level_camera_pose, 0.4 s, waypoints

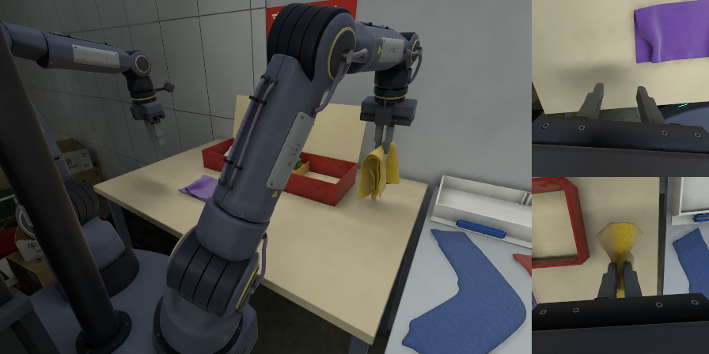R 288 234 637, 8 99 12, 82 0 -58, 9. L -351 253 811, 6 100 6, 70 0 -71, 46. Base. Camera 433, -1 44 90, 100 3 0
R572558409508599512582500442009 L412563453506600506570500429046 B500500500

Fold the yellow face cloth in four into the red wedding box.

R572558410508599511582500442006
